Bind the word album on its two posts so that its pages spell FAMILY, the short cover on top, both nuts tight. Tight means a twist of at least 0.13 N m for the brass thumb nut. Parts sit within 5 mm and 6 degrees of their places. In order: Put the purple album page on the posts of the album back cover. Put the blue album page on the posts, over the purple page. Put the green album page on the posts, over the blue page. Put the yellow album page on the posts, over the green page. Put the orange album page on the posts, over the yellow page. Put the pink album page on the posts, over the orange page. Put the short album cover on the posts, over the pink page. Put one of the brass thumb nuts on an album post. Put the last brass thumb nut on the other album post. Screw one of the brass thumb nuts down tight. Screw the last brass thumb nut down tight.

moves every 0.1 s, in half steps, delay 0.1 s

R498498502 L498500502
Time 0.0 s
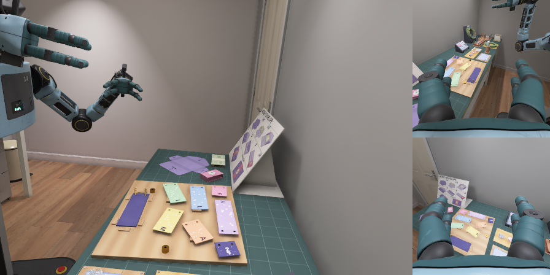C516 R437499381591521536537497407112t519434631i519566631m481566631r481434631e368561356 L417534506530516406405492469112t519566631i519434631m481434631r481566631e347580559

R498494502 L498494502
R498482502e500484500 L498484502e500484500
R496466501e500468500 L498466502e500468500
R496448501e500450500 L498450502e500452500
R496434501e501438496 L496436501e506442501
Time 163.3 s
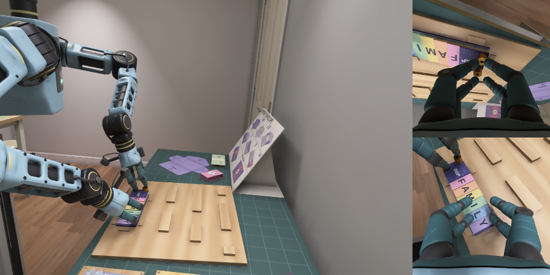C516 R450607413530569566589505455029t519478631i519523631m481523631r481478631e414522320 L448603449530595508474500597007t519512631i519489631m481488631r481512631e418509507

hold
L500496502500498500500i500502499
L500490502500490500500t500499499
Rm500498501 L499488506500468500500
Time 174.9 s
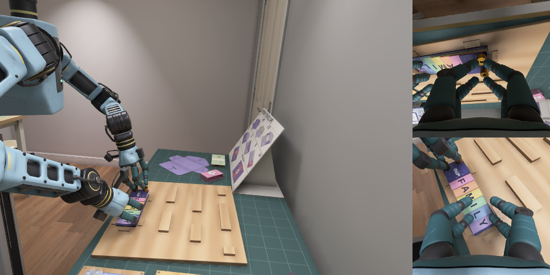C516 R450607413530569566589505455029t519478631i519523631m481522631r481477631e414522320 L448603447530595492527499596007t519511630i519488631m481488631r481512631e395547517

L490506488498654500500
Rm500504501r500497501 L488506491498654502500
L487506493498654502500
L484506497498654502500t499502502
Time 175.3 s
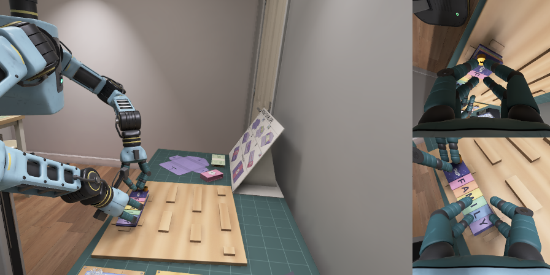C516 R450607413530569566589505455029t519478631i519523631m481523631r481477631e414522320 L446603445513596474590499543007t519511630i519488631m481488631r481512631e399538523

L484506499498654502500i500501500
L483506502498654502500
L485506505498654502500t500503501
Rr500496502 L486506507497654503500
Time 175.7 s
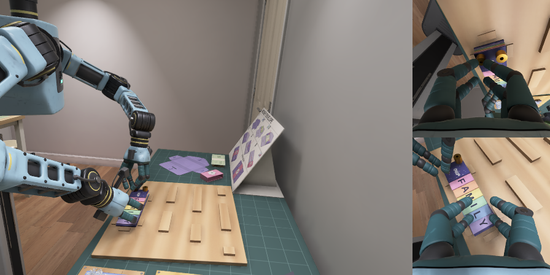C516 R450607413530569566589505455029t519478631i519523631m481523631r481477631e414522320 L443604445492596472596500471007t518511631i519488631m481488631r481512631e405532520

L487506512497654503500
L489506512497654503500
L493506515498656502500t501502501
L497504516500656502500i500502499
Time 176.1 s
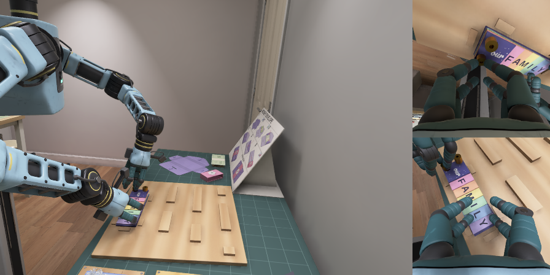C516 R450607413529569566589505455029t519478631i519523631m481523631r481478631e414522320 L441604447471595491531500405008t518512631i519488631m481488631r481512631e411529511

L499504516500656502500
L503504515502654502500
L507506516502654502500
L510504512502654502500
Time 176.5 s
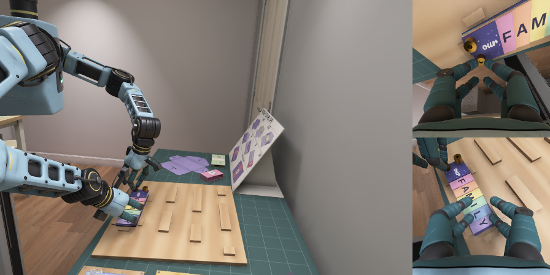C516 R450607413529569566589505455029t519478631i519523631m481523631r481478631e414522320 L441604450473595513458500409009t519512631i519488631m481488631r481512631e415525502

L512504511502652502500
Rm500504502 L510504508502636502500i500503500
L509504506502606502500t499500500
L505504505502570502500
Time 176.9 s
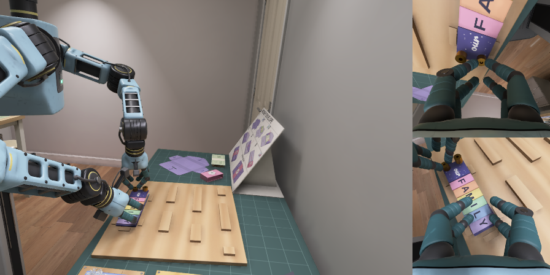C516 R450607413529569566589505455029t519478631i519523631m481522631r481477631e415522320 L444604452494595530403501478009t519513632i519488631m481488631r481512631e418520498

L503506503500538502500t500499500
hold
Lt500498500i500503499
Rr500496501 L499504504t500498499
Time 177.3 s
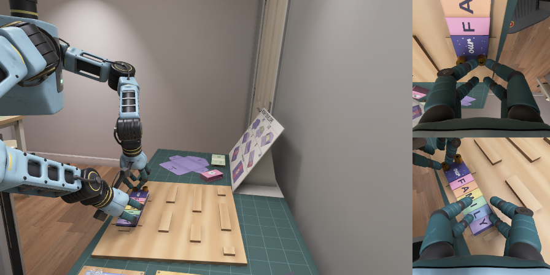C516 R450607413529569566589505455029t519478631i519523631m481522631r481477631e414522320 L444604452500595531400500500009t519513632i519488631m481488631r481512631e418518498

hold
Lt500498499i500503499
hold
L500496502502496500500t500498500
L497488503502490500500
L495488503500470500500
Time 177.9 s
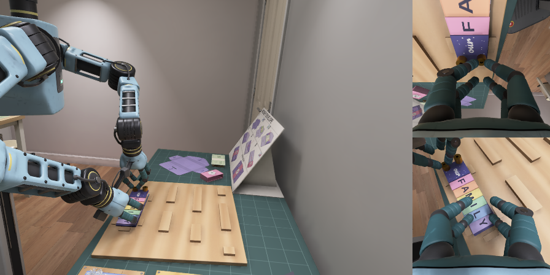C516 R450607413529569566589505455029t519478631i519523631m481522631r481477631e414522320 L444604452500595531400500500008t519512631i519488631m481488631r481512631e418518499

L493490503500448500500
L490494500500416500500t500501500i500499500
Rm500505501 L488498497500388500500
L487500493500370500500i500498501
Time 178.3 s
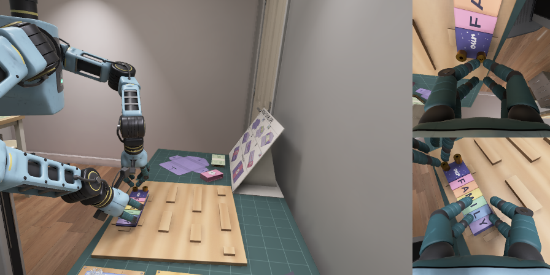C516 R451607413529569566589505455029t519478631i519523631m481522631r481477631e414522320 L443602452493595530403500475004t519511631i519490630m481488631r481512631e418519499

L488500491500362500500
L490500490500360500500
L492500488500364500500
L494504490500388502500
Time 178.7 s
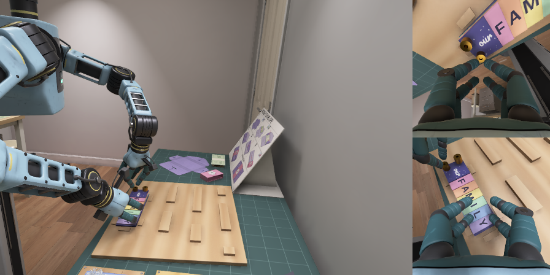C516 R451607413529569566589505455029t519478631i519523631m481522631r481477631e414522320 L441602450476595519438500422007t519512631i519489631m481488631r481512631e416523501

Rr500496500 L495506493500418502500
L497512495500452500500
L498516498
Rr500497501 L500514500
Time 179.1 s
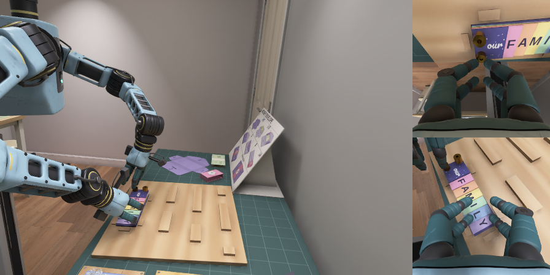C516 R451607413529569566589505455029t519478631i519523631m481522631r481477631e414522320 L440603448469595501496500400007t519512631i519488631m481488631r481512631e414526506

hold
hold
hold
Rm500505502 Lt500495500i500505500m500505500r500495500
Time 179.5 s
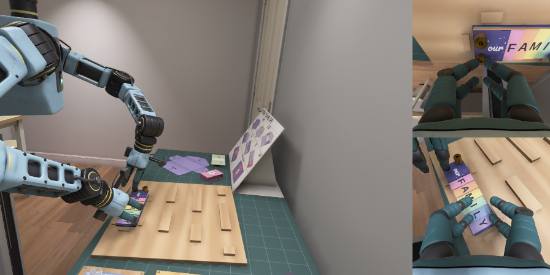C516 R451607413530569566589505455029t519478631i519523631m481522631r481477631e414522320 L440604448470595500500500400007t519512631i519489631m481488631r481512631e414526506

hold
Rr500497502 Lt500495500m500505500r500495500
Lt500494500i500506500m500505500r500495500
Rm500506502
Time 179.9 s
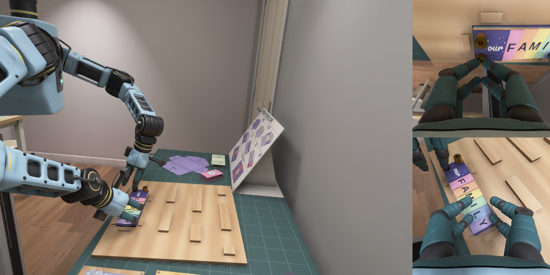C516 R450607413530569566589505455029t519478631i519523631m481523631r481477631e414522320 L440603448470595500500500400004t518509632i519489632m481493631r481507631e414526506

Lt500491496i500514494m500512494r500488494
Rm500505502 Lt500483490i500526485m500524485r500476485
Lt500477485i500534477m500532477r500468477
L499510504500510502500t500477486m500531478
L499508504500524502500i500533478
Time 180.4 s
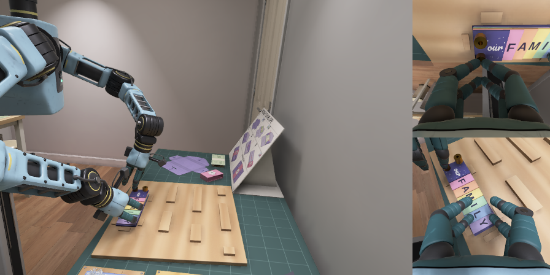C516 R450607413529569566589505455029t519478631i519523631m481523631r481478631e414522320 L440603448470595500500500400000t518508631i519491631m481495631r481505631e414526506

L501508506500548502500
L502510511500580502500
Rr500496501 L503510513500604502500
L505510513500620502500
